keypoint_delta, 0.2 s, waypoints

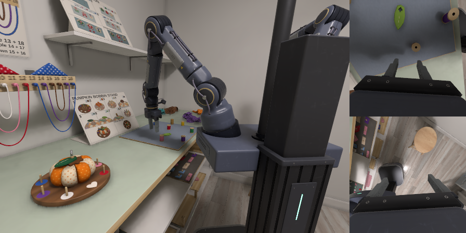R 673 6 1063, 0 100 0, 99 0 11, 110. L -114 289 899, 6 99 11, 66 4 -75, 50. Base. Camera 378, 1 23 97, 100 -3 0

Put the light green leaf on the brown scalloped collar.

R500500500501500500501500500 L532509554492500487497502491 B500500500
